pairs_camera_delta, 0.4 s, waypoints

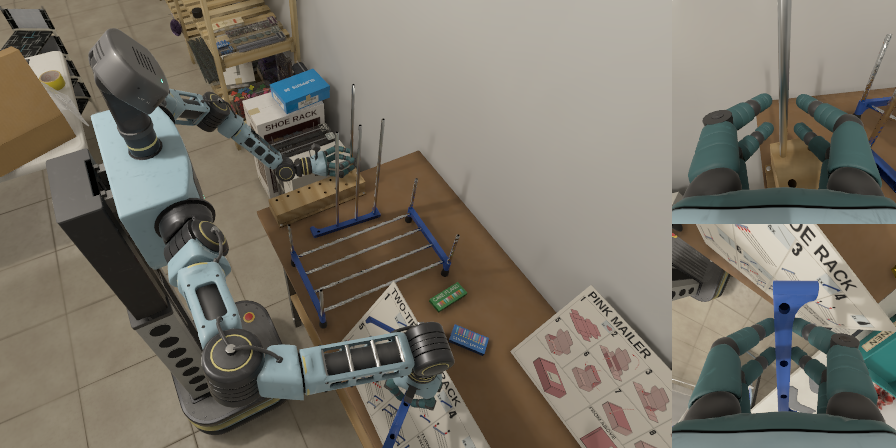R 149 330 928, 0 59 81, 90 36 -27, 11, tips 18 -14 131, 19 14 131, -19 13 131, -19 -14 130. L 46 -218 1589, 98 -16 10, 19 79 -58, 24, tips 18 20 131, 19 -20 132, -19 -20 131, -19 20 131. Base. Camera 1273, -1 -59 -81

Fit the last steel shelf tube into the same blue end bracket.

R: position x=+0 y=+0 z=+0 grip=-11 thumb thumb_x=+0 thumb_y=+19 thumb_z=-9 index index_x=+0 index_y=-31 index_z=-18 middle middle_x=+0 middle_y=-30 middle_z=-18 ring ring_x=+0 ring_y=+29 ring_z=-17 | L: position x=+0 y=+0 z=+1 grip=-14 thumb thumb_x=+0 thumb_y=-7 thumb_z=+0 index index_x=+0 index_y=+7 index_z=+0 middle middle_x=+0 middle_y=+7 middle_z=+0 ring ring_x=+0 ring_y=-5 ring_z=+0 | base forward=+0 left=+0 turn_left=+0.0
